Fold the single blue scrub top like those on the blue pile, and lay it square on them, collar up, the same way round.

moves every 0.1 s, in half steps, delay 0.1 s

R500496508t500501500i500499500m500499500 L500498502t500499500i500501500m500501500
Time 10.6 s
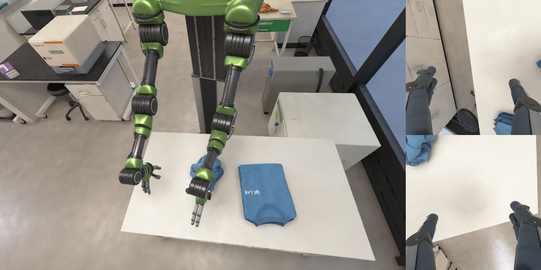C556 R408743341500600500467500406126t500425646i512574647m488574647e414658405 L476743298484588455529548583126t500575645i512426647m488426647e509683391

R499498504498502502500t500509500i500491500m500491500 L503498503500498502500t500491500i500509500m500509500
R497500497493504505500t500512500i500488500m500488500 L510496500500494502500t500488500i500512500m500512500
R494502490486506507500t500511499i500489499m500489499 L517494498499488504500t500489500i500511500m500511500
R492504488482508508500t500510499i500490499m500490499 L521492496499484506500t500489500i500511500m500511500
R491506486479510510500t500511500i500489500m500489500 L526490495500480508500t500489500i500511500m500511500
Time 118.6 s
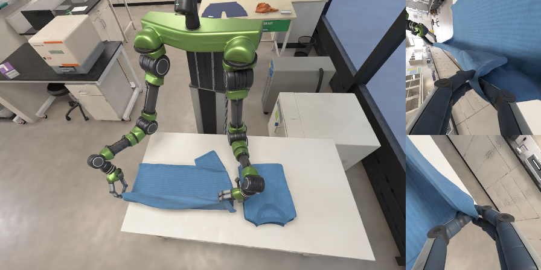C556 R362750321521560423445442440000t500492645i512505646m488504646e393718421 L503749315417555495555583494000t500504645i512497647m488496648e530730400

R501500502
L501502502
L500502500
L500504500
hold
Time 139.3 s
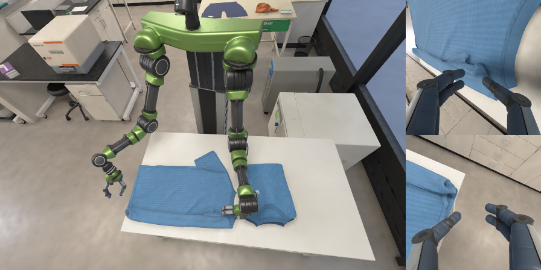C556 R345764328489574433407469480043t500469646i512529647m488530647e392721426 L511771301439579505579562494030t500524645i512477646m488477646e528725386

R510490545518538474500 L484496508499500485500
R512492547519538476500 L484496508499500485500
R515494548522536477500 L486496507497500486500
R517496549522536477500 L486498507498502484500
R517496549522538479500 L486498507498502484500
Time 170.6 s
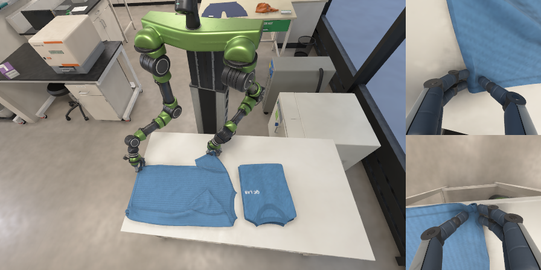C556 R367786380499600499508501600014t500483645i512514647m488515647e425733463 L495786402499600500403499477015t500517645i512486647m488484646e565710472

Rt500504501i500495500m500495500 Lt500496500i500505500m500504500
Rt500504501i500495500m500494500 L503504501t500496500i500505500m500504500
R501506502t500504501i500495500m500494500 Lt500496501i500505500m500504500
R501506502t500506500i500494500m500494500 Lt500496501i500505500m500505500
Rt500504499i500494499m500493499 Lt500496501i500506500m500505500
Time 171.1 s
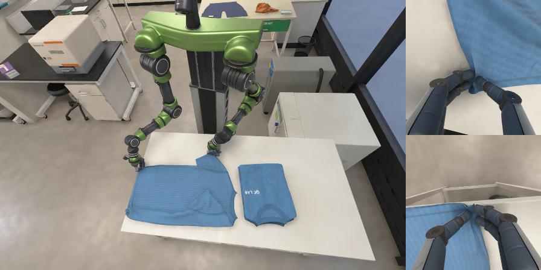C556 R367786380499600499508501600002t500489646i512508647m488508648e425733463 L495786402499600500403499477003t500511645i512492647m488489646e565710472

R501504504t500500499i500493499m500493499 Li500506500m500505500
Rt500507497i500494497m500493497 L503504501t500500499i500507499m500506500
Rt500519491i500486493m500485492 L503504501t500500499m500506499
Rt500530483i500479487m500478487 Lm500507499
Rt500531480i500476485m500476485 L501502502t500493497i500507496m500506497
R500504500i500476486 Lt500481491i500516492m500514493
Rt500530481 Lt500471483i500524486m500522487
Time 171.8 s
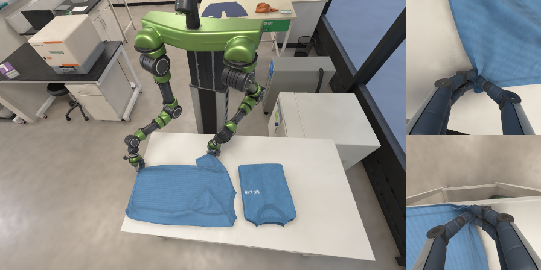C556 R367786380499600499508501600000t500491645i512505647m488504647e425733463 L495786402499600500403499477000t500512646i512496648m488495648e565710472

R501504502 L501504502t500469481i500526485m500524486
R501504502
hold
Lm500521488
hold
hold
hold
L500504500
hold
R501506502
hold
R501504502 L500502500
hold
hold
hold
L501504502
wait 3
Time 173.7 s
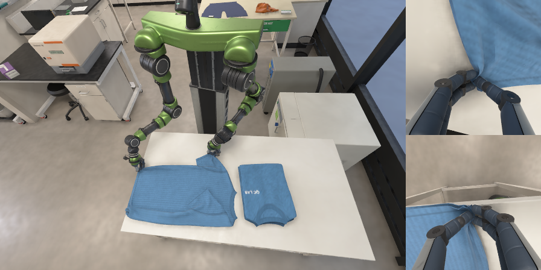C556 R367786380499600499508501600000t500491645i512505647m488505647e425733463 L495786402499600500403499477000t500510645i512497647m488498646e565710472

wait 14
R500500500 L499494498
R499496498 L501486496
R499490498502500499500 L499474492
R499486496 L499466490501500497500
R500482494 L498462488
R499482492 L499460485
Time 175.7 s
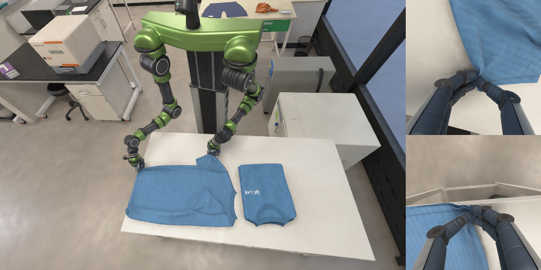C556 R367785380500600500508500600000t500491645i512505647m488504647e424733463 L495783401500600500403500477000t500510645i512497647m488498646e564711472

R499480492502500499500 L499458479
R499480490504500499500 L500456475498498501500
R498480488506500498500 L499454466498496501500
R499482485 L496452459498496501500
R499482485506500500500 L495450449498496501500
